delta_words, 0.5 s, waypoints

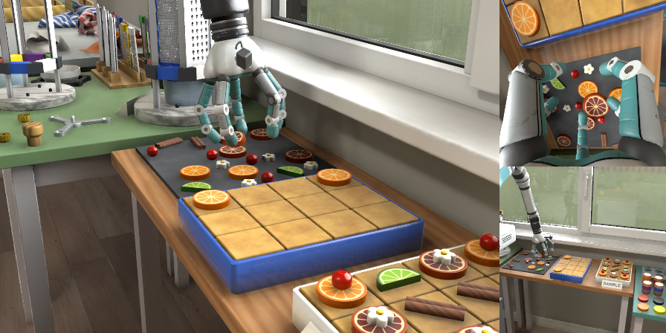R -6 303 981, 17 97 -16, -71 23 67, 91, tips 0 -54 147, 51 -16 146, 31 43 146, -32 44 146, -51 -16 146. Base. Camera 400, 0 35 94, 100 1 0

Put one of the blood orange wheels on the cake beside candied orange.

R right 4 up 15 near 123 tipaway 0 close 1t500500499i500500500m499500500r501499501l500500500 B500500500
